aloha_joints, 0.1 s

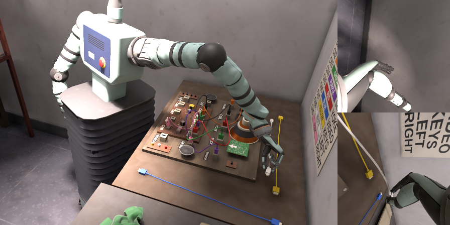R joints 56 115 -107 94 -149 66 -120, 152 -769 911, -61 -27 -75, 40 -92 1, 3, tips 13 28 105, 13 50 106, 5 37 54. L joints -33 15 -38 54 24 96 100, 52 303 646, 94 1 35, -27 -61 74, 81, tips 13 10 103, 18 -89 104, 3 -90 105. Torso joints 255. Base. Camera -593 -1050 1613, 56 61 -56, 76 -65 4
[-0.585, 0.264, -0.657, 0.939, 0.423, 1.672, 1.741, 1.00, 0.013, 0.010, 0.103, 0.018, -0.089, 0.104, 0.003, -0.090, 0.105, 0.978, 2.003, -1.864, 1.637, -2.600, 1.158, -2.100, 0.04, 0.013, 0.028, 0.105, 0.013, 0.050, 0.106, 0.005, 0.037, 0.054, 0.255, 0.000, 0.000, 0.000]

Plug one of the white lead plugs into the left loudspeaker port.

[-0.585, 0.263, -0.657, 0.940, 0.422, 1.672, 1.739, 1.00, 0.013, 0.010, 0.103, 0.018, -0.089, 0.104, 0.003, -0.089, 0.105, 1.007, 2.034, -1.809, 1.650, -2.535, 1.260, -2.189, 0.00, 0.016, 0.043, 0.100, 0.015, 0.035, 0.101, 0.005, 0.038, 0.052, 0.255, 0.000, 0.000, 0.000]
